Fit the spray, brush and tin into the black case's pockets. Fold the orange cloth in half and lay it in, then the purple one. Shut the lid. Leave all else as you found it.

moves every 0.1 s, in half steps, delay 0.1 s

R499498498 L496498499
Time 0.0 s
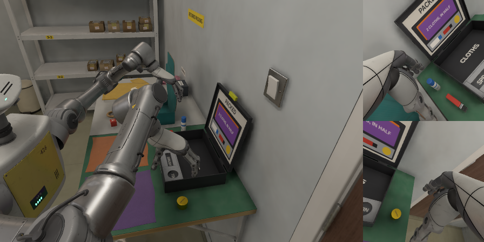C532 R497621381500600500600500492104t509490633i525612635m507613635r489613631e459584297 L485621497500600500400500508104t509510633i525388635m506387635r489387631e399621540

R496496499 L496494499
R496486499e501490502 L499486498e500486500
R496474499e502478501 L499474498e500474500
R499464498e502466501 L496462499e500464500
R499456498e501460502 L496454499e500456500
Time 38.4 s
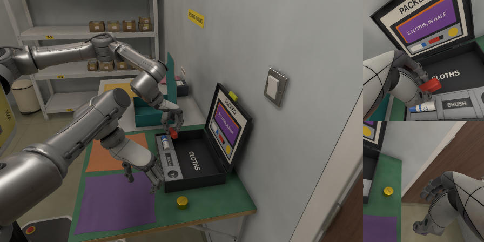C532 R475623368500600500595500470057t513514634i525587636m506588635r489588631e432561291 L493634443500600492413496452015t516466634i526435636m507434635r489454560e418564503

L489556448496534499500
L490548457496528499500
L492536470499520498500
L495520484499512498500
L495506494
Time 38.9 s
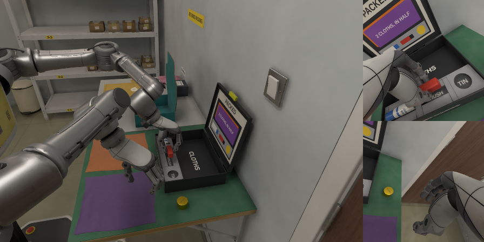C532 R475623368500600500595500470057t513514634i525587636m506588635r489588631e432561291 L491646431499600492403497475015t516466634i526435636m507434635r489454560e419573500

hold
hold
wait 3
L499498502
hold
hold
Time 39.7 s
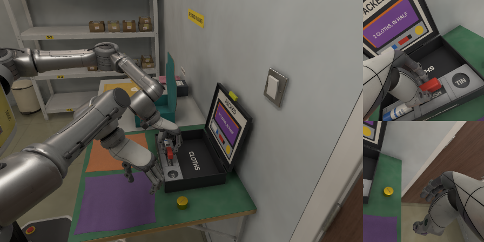C532 R475623368500600500595500470057t513514634i525587636m506588635r489588631e432561291 L491647431499600491403497476015t516466634i526435636m507434635r489454560e419574500

hold
L498508501506502502500
L495518503512502502500
L496524501512502502500
L496526501510502501500
L498526501
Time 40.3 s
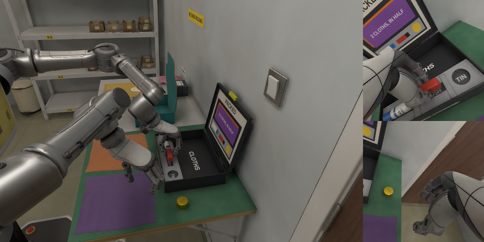C532 R475623368500600500595500470057t513514634i525587636m506588635r489588631e432561291 L491650431498600497403497477015t516466634i526435636m507434635r489454560e420574497

L498520501
L498512501496500499500
L496506501492500498500
L496502501490500497500
L498502501488500498500
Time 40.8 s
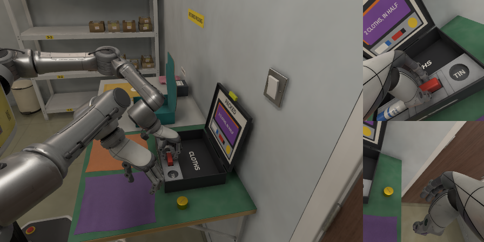C532 R475623368500600500595500470057t513514634i525587636m506588635r489588631e432561291 L491656431498600497403497477015t516466634i526435636m507434635r489454560e421577497

hold
hold
hold
Lt502489497i498507498m499504499
Lt501496499i499502499m500502499
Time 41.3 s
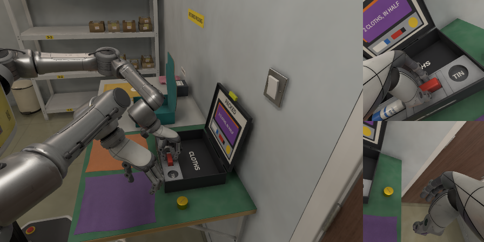C532 R475623368500600500595500470057t513514634i525587636m506588635r489588631e432561291 L491656431499600492403497478015t516466634i526435636m507434635r489454560e420579499

Lt500501500i501500500m500499500
Li501499500
Li500499500m500499500
Lt500501500m500499500
Lt500503500i500497500m500496500
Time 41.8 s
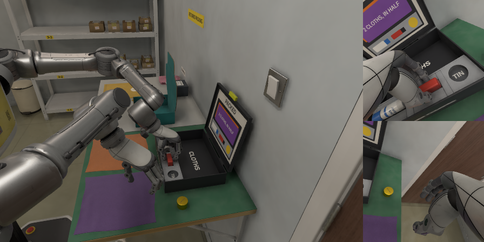C532 R475623368500600500595500470057t513514634i525587636m506588635r489588631e432561291 L491656431498600492403497478019t516468634i526433636m507432635r489454560e420579499

Lt499505500i500493500m500494501r500501503
Lt500503500i500494500m500494501r500502506
Li499497500m500495501r500503507
Lm500495501r500501506
Lr500500505
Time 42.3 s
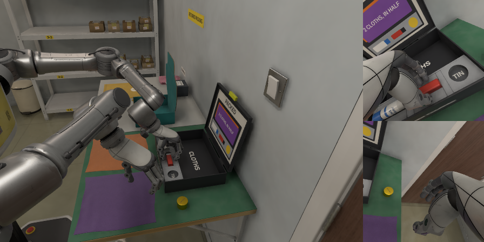C532 R475623368500600500595500470057t513514634i525587636m506588635r489588631e432561291 L491656431499600492403497478029t515472634i526427636m507427635r489457567e420579499

hold
hold
Rt500499500i500502500
Rt499494501i500508501m500504500r500493498
Rt498485501i501514501m500512501r499471486
Rt497481500i501520500m500519501r499459466
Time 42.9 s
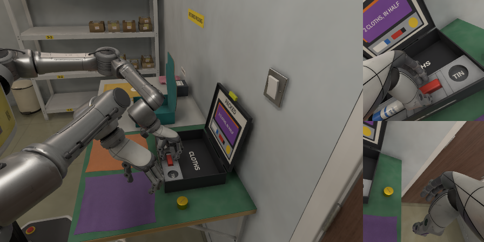C532 R475623368500600500595500470066t512510635i525593636m506591636r489582630e432561291 L491656431499600492403497478029t515472634i525427636m507426635r489456571e420579499

Rt497483498i500513499m500519499r501468450 Lm500498501
Ri500507499r501486462
Ri500504499
Rr501499493
Rr500501495
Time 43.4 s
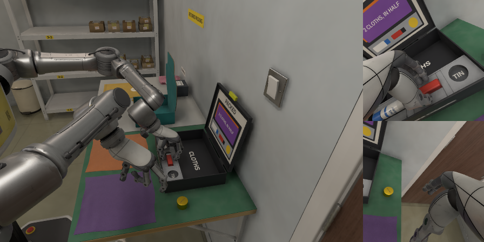C532 R475623368500600500595500470104t509490633i526612635m506612635r489543576e432561291 L491656431499600492403497478029t515472634i525427636m507426635r489456571e420579499

Rt501506501i500495501m500495501r500501496 L498486501t499503500i500496500m500494502
Rt501509501i500491501m500492501 L498464501t499507500i500493500m499490501
R506506506500506500500t502511500i500490500m500490500 L493438508m500494500
R521522515500512500500t502510500i500491500m500490500 L483420520500496500500i500496500m500499499
R540542527500522500500t502510500i500491500m500490500 L469428541502490501500m500502499e482462538
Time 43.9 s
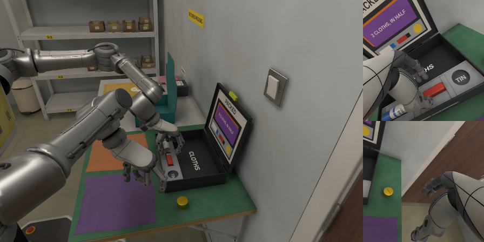C532 R476624368500600500595500468084t511501634i525601636m506602635r489544571e433561291 L490647432499600492403497477043t514478634i525420636m507417636r489456571e419574501

R556560536500530500500t502510500i500490500m500489500 L452450567502484501500
R566570543500534500500t501504500i500490500m500494500 L441468589502480501500m500501500
R568572544499536498500t501504500i500497500m500495500 L438472594504480501500
R567572541499536498500t500499500i500501500m501500500 L436474591504480501500
R565570539499534498500t500507500i500498500m500496500r500500499 L434474591503480503500
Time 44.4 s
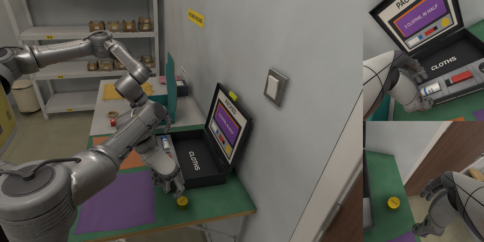C532 R493642378499600500581501442062t512512634i525589636m506590636r489544571e444573309 L477635451501600494407498462043t514479634i525419636m507419635r489456571e410565516

R556560534499530498500t500501500i500499500m500498500r500499500 L434474593505478504500
R540544525501522496500t500503500r500499500 L436474591505478504500
R523524513501514496500t500499500i500499500r500500501 L434474591504480501500
R509508505 L435474589504480501500
L437474589505478504500
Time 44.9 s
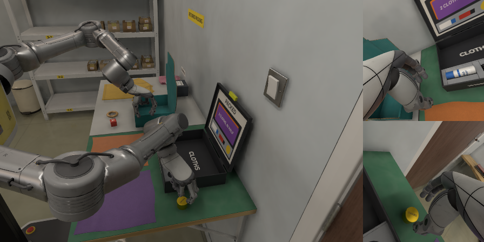C532 R505654385499600500567501426058t513514634i525588636m507588636r489543572e450583327 L460629476501600497416499445043t514479634i525419636m507419635r489456571e394557534

L440474586505480504500
L449478572504484501500
L460484555502486501500
L475490534
L490496514501496502500
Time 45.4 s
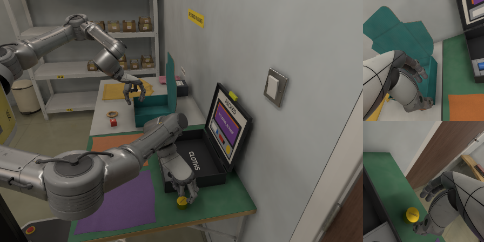C532 R504654386500600500567500426058t513514634i525588636m507588636r489543572e450584328 L447624495501600499426500433043t514479634i525419636m507419635r489456571e376552545

hold
hold
hold
hold
L497498497
R499498498 L497498495
